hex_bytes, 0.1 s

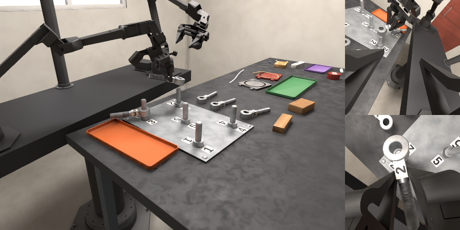R -17 274 895, 30 95 8, 29 -1 -96, 19. L 49 179 1107, -53 47 -71, -84 -20 50, 66. Camera 394, 0 43 90, 100 1 0

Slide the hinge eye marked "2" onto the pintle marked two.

8057FD803800800800DE7800800800800800800000
